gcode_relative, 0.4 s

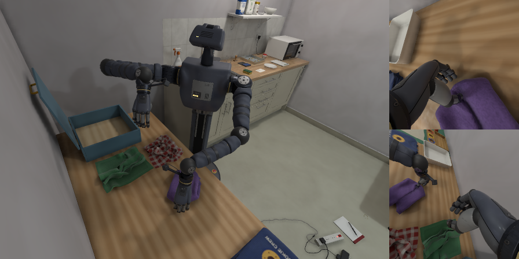R 470 -199 1153, 0 0 -100, 97 26 0, 21, tips 15 29 125, 21 64 126, 4 64 125, -13 65 122, -28 67 110. L 638 20 838, -27 0 -96, -96 0 27, 42, tips 15 -18 124, 21 -75 125, 4 -75 125, -12 -76 122, -27 -78 109. Base. Camera 1123 121 1690, -78 -11 -62, -20 98 9

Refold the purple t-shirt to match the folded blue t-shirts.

T1 G91 G1 X9.3 Y4.2 Z-24.2 A0.0 B0.0 C0.0 S41.4
T1 M100 (thumb) 0.0 -9.3 0.8
T1 M100 (index) -0.5 10.4 -0.1
T1 M100 (middle) 0.0 11.0 1.0
T1 M100 (ring) 0.2 10.8 -0.2
T1 M100 (little) -0.1 11.1 0.0
T2 G91 G1 X1.8 Y-0.9 Z25.3 A0.0 B0.0 C0.0 S41.4
